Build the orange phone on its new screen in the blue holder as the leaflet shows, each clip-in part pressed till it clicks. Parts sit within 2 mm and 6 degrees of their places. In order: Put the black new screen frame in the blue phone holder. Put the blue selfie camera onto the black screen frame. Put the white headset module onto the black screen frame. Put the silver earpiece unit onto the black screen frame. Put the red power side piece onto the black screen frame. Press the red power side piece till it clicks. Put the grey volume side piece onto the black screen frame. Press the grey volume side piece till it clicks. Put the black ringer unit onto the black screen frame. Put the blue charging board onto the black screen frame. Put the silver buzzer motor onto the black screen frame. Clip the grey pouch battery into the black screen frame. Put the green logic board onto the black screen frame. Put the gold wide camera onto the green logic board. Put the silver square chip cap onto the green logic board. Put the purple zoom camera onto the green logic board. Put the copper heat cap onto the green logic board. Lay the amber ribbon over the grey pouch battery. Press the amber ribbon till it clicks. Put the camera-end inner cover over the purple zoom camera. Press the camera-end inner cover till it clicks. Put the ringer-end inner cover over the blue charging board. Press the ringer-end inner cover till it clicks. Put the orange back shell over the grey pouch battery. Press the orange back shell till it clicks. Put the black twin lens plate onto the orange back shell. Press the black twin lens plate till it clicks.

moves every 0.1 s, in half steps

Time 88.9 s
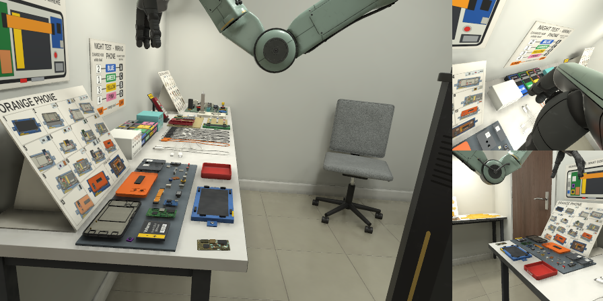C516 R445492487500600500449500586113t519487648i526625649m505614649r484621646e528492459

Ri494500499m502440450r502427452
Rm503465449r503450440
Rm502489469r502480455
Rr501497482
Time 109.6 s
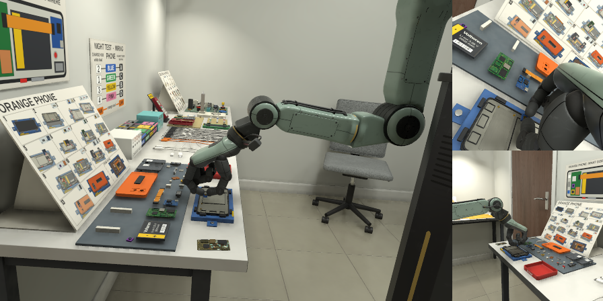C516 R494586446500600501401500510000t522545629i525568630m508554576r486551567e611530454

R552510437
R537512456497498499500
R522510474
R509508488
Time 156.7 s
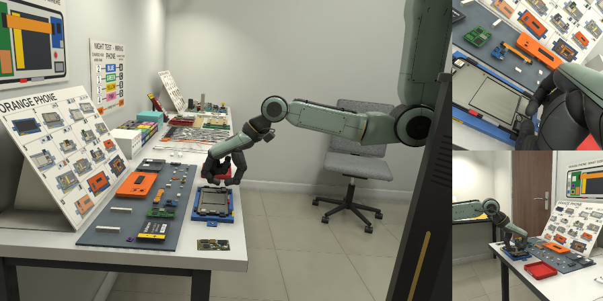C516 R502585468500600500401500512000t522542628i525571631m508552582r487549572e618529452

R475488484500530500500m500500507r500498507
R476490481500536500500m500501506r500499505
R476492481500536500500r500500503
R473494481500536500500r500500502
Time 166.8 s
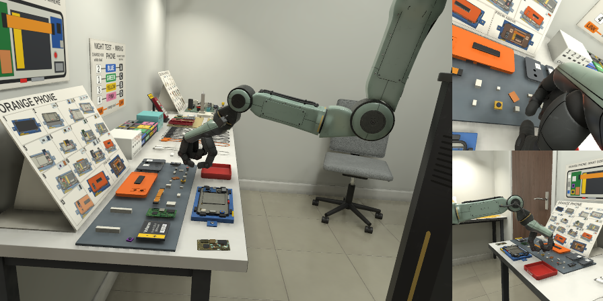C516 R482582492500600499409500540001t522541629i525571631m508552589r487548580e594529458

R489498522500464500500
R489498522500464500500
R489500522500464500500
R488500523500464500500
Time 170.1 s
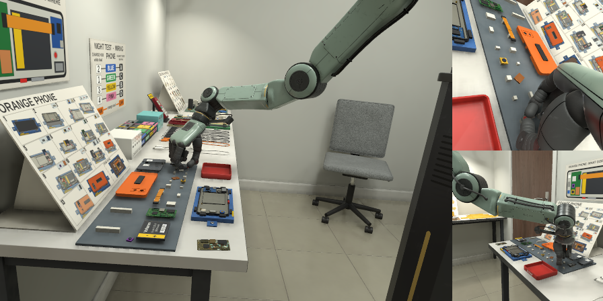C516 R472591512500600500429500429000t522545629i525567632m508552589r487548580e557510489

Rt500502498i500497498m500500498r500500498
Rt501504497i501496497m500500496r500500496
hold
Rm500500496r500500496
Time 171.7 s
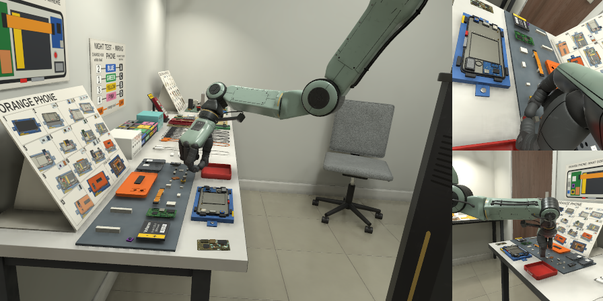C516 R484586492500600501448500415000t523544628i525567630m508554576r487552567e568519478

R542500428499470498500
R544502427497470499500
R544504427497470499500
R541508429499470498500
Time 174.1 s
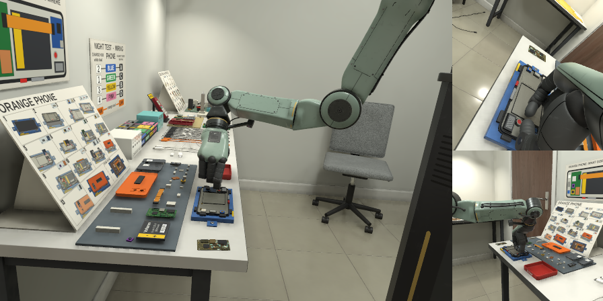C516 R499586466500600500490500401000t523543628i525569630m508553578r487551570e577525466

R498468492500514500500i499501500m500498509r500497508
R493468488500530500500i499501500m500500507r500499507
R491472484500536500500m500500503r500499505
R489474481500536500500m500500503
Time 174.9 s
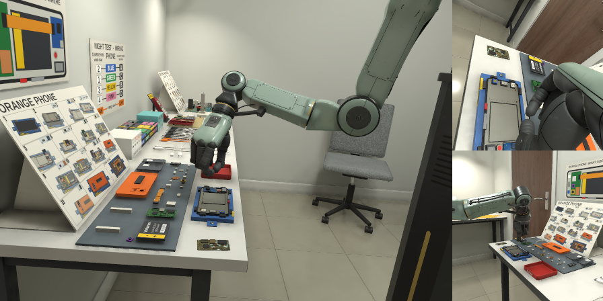C516 R495575459500600500450500413000t523543628i524570630m508552589r487548579e586527461

R500500500
hold
Ri500500501
Rt500496505i499506507
Rt500483516i496522517
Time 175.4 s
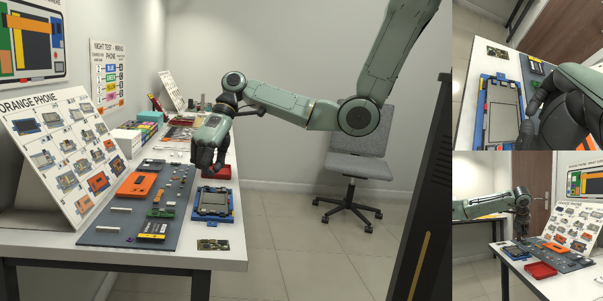C516 R495575459500600499451499413001t523542629i524572633m508552589r487548579e587528461

Rt499463520i495542518
Rt500455514i497542510
Rt498464504
Rt498480498i501513497
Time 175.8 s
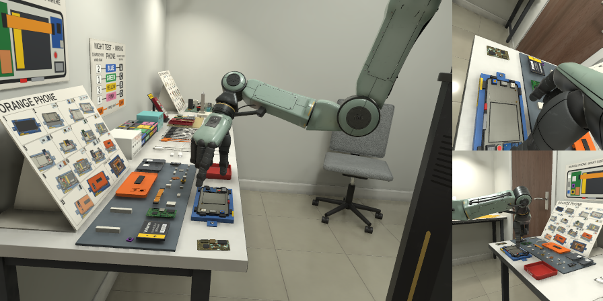C516 R495575460500600499451499413072t522495650i519619650m508552589r487548579e587528461

Rt498492498
hold
hold
R493500488502510499500t499502501i499500500
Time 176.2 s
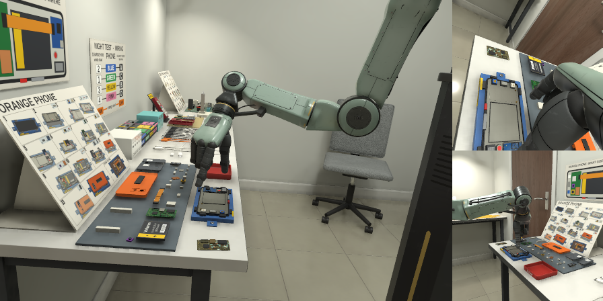C516 R495575460500600499451499413080t520487648i520620650m508552589r487548579e587527461

R486500476502522499500t499506501i499496500
R482500464500524500500t500509501i500493500
R479500459500524500500t500511501i500491500
R478500457501524502500i500491499
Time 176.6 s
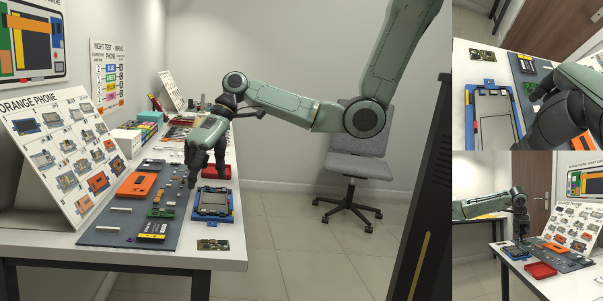C516 R491575452501600500436501423067t520496650i520612650m508552589r487548579e589528458

R477500458499524503500t500506499i500490500
R476500456499526503500t500504498i500490500
R476500456500526500500t500507499i500489500
R476500456500524500500t500509500i500489500
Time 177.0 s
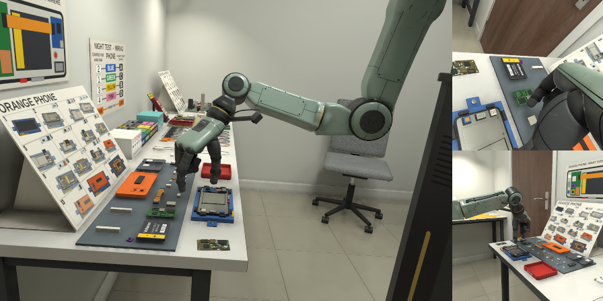C516 R486575443501600500422501437052t520505649i519599650m508552589r487548579e590528456

R477500458499524503500t500510500i500490500
R478500457499524503500t500511500i500495500
R478500457500524500500t500511500i500497500
R477500458500524500500t500502500i500495500
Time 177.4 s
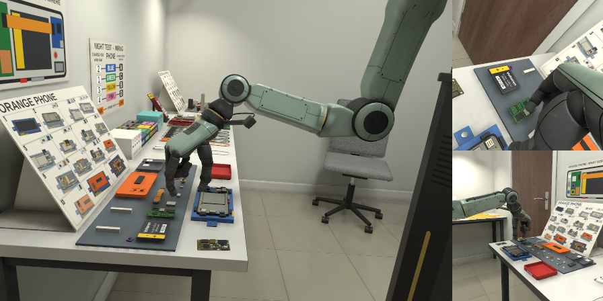C516 R481575433501600500412501453035t520518649i520591650m508552589r487548579e590528454

R476498456499524503500t501512498i502483497m500500498r500501498
R476498456499524503500t500501500i499500500m500500501r500500501
R477500458501524502500t500503500i500505500m500500501r500500501
R477500458500524500500i499509501
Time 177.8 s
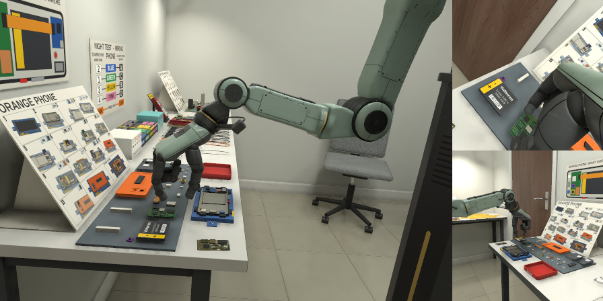C516 R475575424501600500405501470028t520523648i520586650m508552590r487548580e587528451

R476498456500524500500
R476500456500524500500
R477500458500524500500
R478500460501524502500
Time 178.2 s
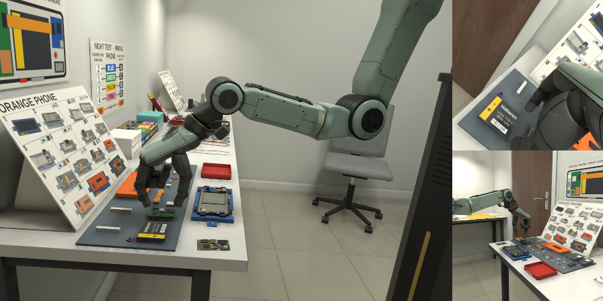C516 R470575414501600500401501489029t520523648i520589650m508552590r487548580e580526446

R479500463499522503500
R489500476498514501500
R496498493500504500500
hold
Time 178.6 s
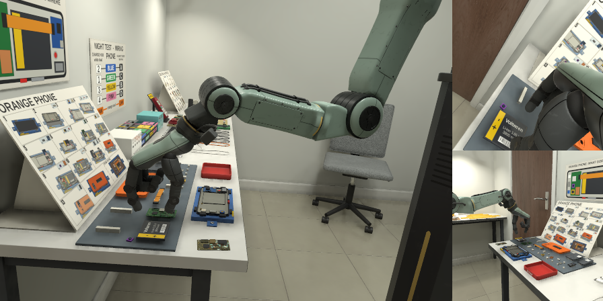C516 R467575409501600500400501500029t520523648i520589650m508552590r487548580e577525443

R501500502t500502500i500499500
Rt500503500i500497500
Rt500512498i501488498m500500497r500500498
Rt499500500i499500500m499500500r499500500
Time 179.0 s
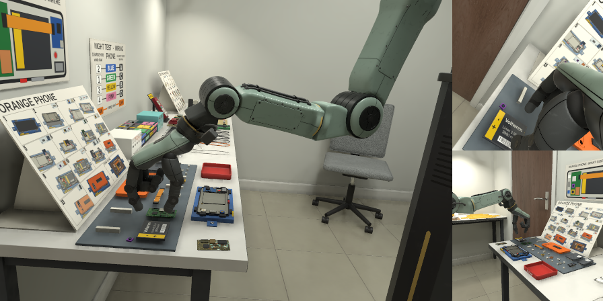C516 R467575409501600500400501500022t520527648i520585649m508552589r487548579e577525443

Ri499502501m500500501r500500501
Rt500495501i499505501r500500501
hold
hold
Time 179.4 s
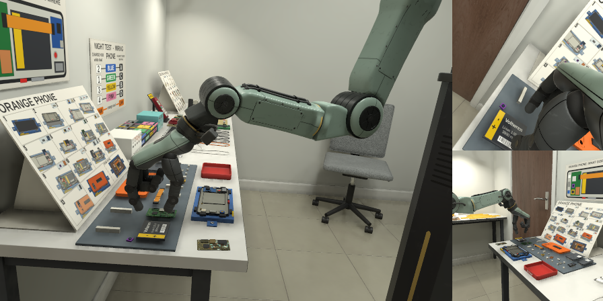C516 R467575409501600500400501500025t519525649i520587650m508552590r486548580e577525443

R502526495
R502548492
R502544495
R499528498
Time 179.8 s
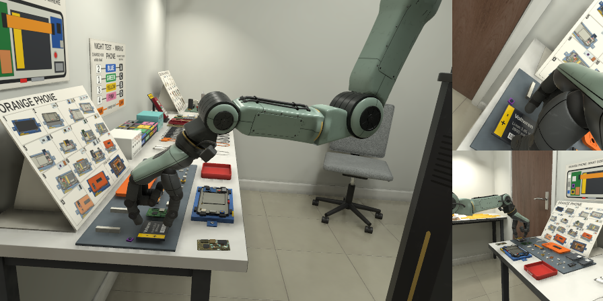C516 R467584408501600500400501500025t519525649i520587650m508552590r486548580e577525443

R500518500
R500512500
hold
hold
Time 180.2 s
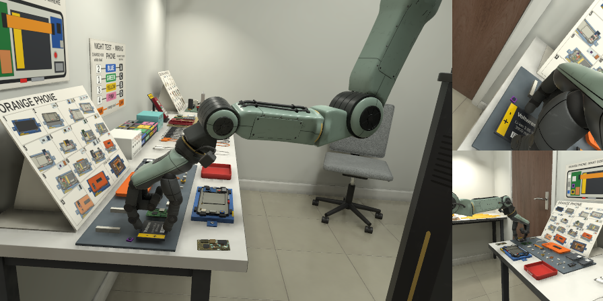C516 R467585408501600500400501500025t519525648i520587650m508552590r486548580e577525443

Rt500502500i500498500
Rt500505500i500495500
Ri499500500
Ri500501500
Rt500501500i500498500
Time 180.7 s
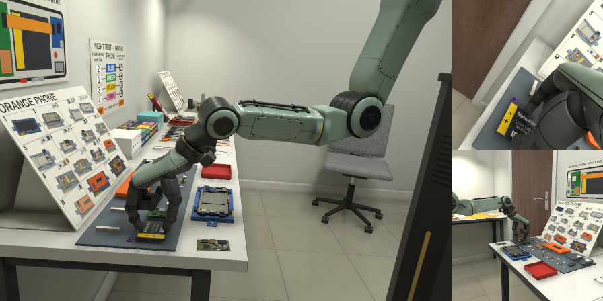C516 R467585408501600500400501500023t519528649i519587650m508552590r486548580e577525443

Rt501504499i501493499m500500498r500500499
Rt501508498i501489498m500499496r500500496
Rt501510498i502488498
Rm500500496r500500496
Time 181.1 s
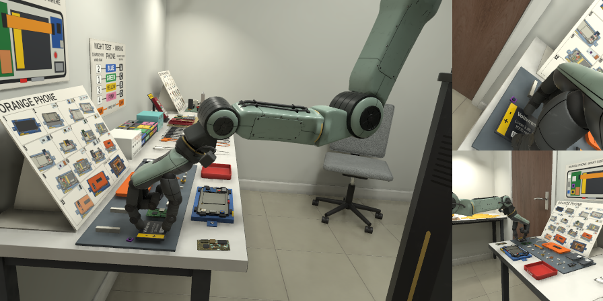C516 R467585408500600500400500500021t519527648i520583650m508551586r486548576e577525443

Rm500500496r500500497
Ri501491498m500500496r500500497
R503504501m500500496r500501497
hold
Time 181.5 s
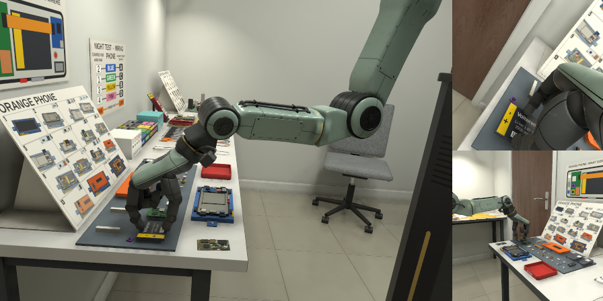C516 R467585408500600500400500500021t519527649i520582650m508552581r486549572e577525443

Rm500500496r500501497
R503498501
R504490503m500501497r500501497
R506482510
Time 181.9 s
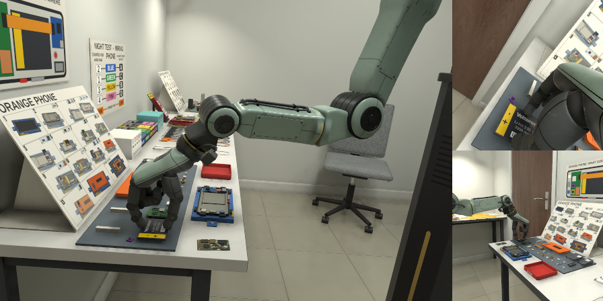C516 R467584408501600500400501500021t519527649i520582650m508552577r486550569e578525443

R514478524
R529478548m500501499r500501499
R544482567
R548488574
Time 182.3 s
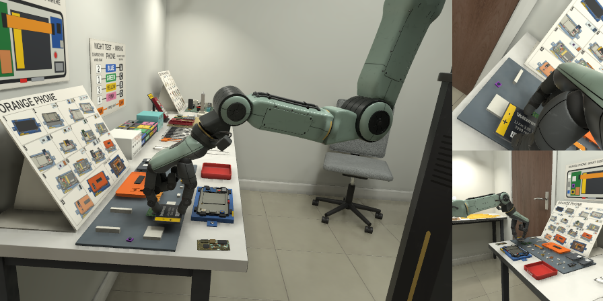C516 R475580420500600500400500500022t519527649i520582650m508554576r486551568e586527448

R549492576
R549496576
R549500576
R550502577
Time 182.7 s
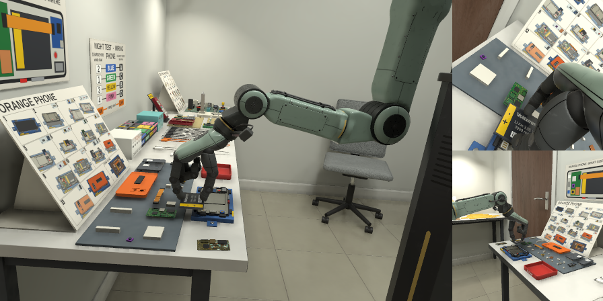C516 R486579437500600500400500500022t519527649i520582650m508554576r486551568e599529453

R547502577
R545504573
R542508566
R531512547
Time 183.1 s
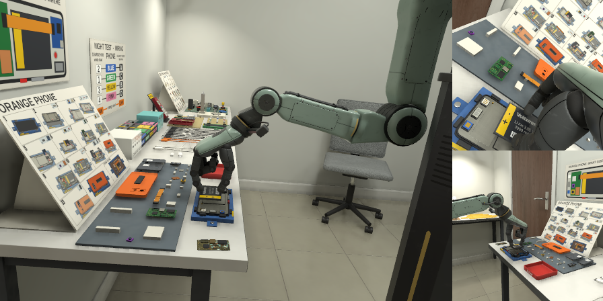C516 R495580452500600499400500500022t519527649i520582650m508554576r486551568e610530454

R518512529
R508508514
hold
hold
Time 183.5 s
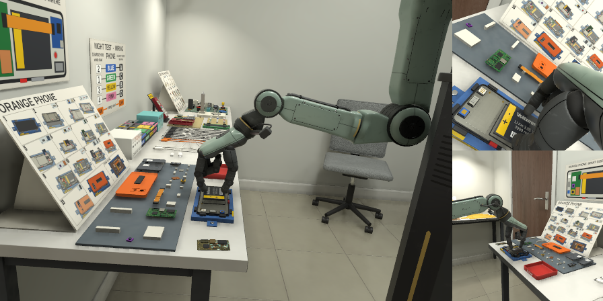C516 R497582455501600500400501500022t519527649i520582650m508554576r486551568e613529454

hold
R501504502491502500500
R500508504484502500500
R500510504488502500500
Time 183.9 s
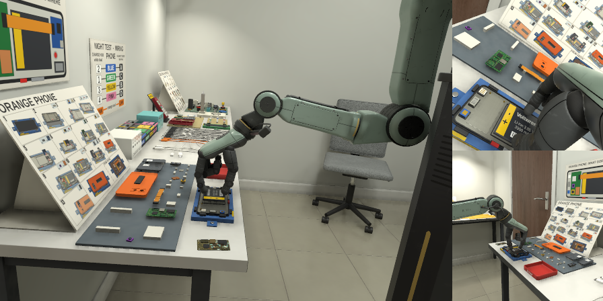C516 R497583455501600493400501501022t519527649i520582650m508554576r486551568e612530453

R501508502
R502508499
R500508500
R500508500
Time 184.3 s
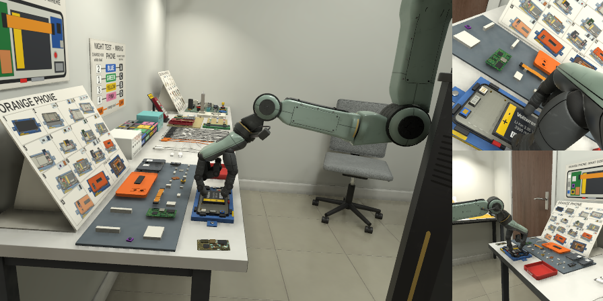C516 R497584455500600492400501501022t519527649i520582650m508554576r486551568e612529453

R500508500
R500510500
R500514500
R502516499
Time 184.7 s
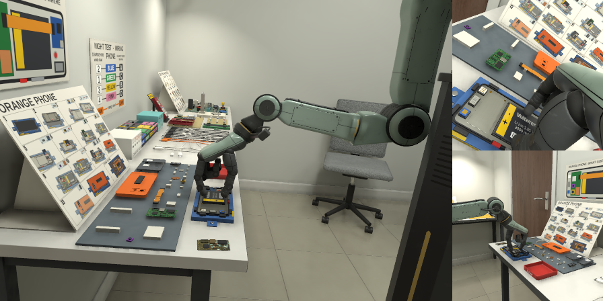C516 R497585455500600492400500501022t519527649i520582650m508554576r486551568e612529453

R503518501
R503518501
hold
hold
R503508501
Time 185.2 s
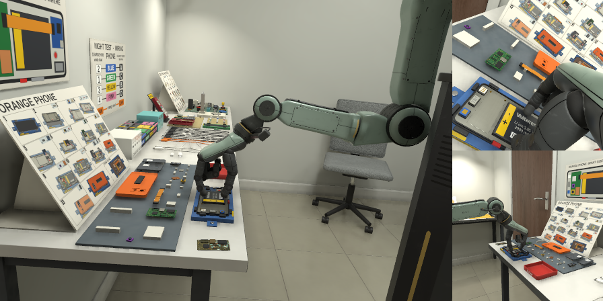C516 R497585455500600492400500501022t519527649i520582650m508554576r486551568e612529453

R503502501
R503500501t500508499i500495499m500500503r500499502
Rt500503500i499500500m500498508r500498507
Rt500499500i499504500m500499509r500498510
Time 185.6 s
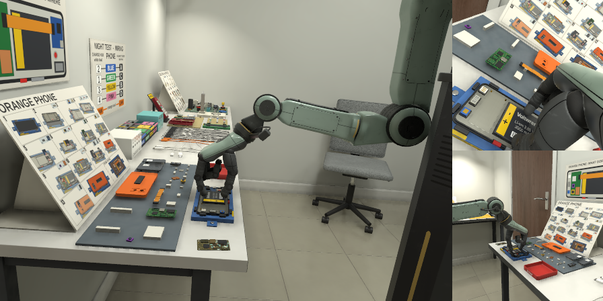C516 R497585455500600492400500501021t519528649i520583650m508552581r486549572e613530453

Rt500498500i499504500m500501506r500500508
Rt500497500i499504500m500501505r500499505
Ri500503500m500500503
R499492498t500498500i500501500m500500503
